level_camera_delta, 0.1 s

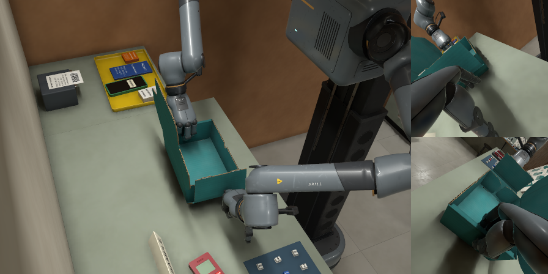R -15 930 961, -4 99 9, 38 10 -92, 3, tips 17 38 122, 25 58 123, 6 57 122, -14 43 56. L 136 928 639, -1 100 3, 33 3 -94, 96, tips 18 13 122, 29 -104 124, 6 -106 125, -13 -40 67. Base. Camera 979, 4 70 71, 100 -5 0

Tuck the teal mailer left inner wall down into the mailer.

R500506501501500500497t505534481i499483492m500486494r500500500 L493494513512500503500t500500500i500498499m500498500r500500500 B500500500
